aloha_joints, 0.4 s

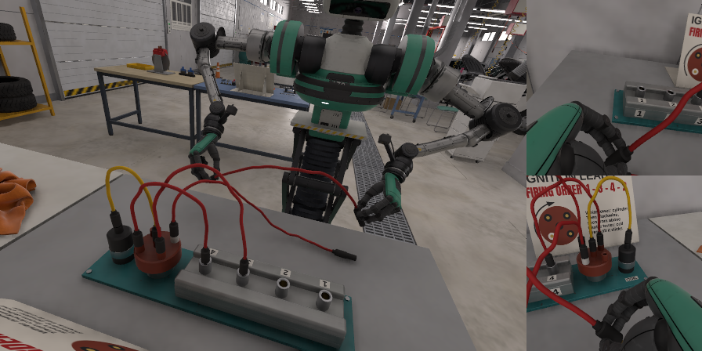R joints 12 94 -52 127 -3 -29 142, 404 -303 138, 31 50 -81, 85 -53 0, 13, tips 15 33 124, 23 60 125, 7 60 125, -10 43 56, -22 42 51. L joints 14 70 -56 132 -8 -42 129, 388 133 138, 28 -63 -73, -92 -38 -2, 12, tips 14 -34 123, 24 -61 125, 6 -61 124, -10 -43 56, -22 -42 51. Torso joints 361. Base. Camera 1005 -10 523, -86 -19 -48, -28 95 11
[0.244, 1.230, -0.974, 2.311, -0.139, -0.728, 2.246, 0.12, 0.014, -0.034, 0.123, 0.024, -0.061, 0.125, 0.006, -0.061, 0.124, -0.010, -0.043, 0.056, -0.022, -0.042, 0.051, 0.210, 1.635, -0.910, 2.215, -0.061, -0.510, 2.472, 0.13, 0.015, 0.033, 0.124, 0.023, 0.060, 0.125, 0.007, 0.060, 0.125, -0.010, 0.043, 0.056, -0.022, 0.042, 0.051, 0.361, 0.000, 0.000, 0.000]

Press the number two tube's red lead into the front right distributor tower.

[0.238, 1.240, -0.971, 2.310, -0.145, -0.717, 2.257, 0.00, 0.019, -0.068, 0.107, 0.021, -0.044, 0.118, 0.005, -0.045, 0.117, -0.010, -0.042, 0.056, -0.021, -0.041, 0.052, 0.210, 1.634, -0.907, 2.224, -0.055, -0.521, 2.464, 0.00, 0.017, 0.059, 0.113, 0.022, 0.047, 0.120, 0.006, 0.048, 0.119, -0.010, 0.043, 0.056, -0.021, 0.041, 0.051, 0.361, 0.012, -0.072, 0.001]
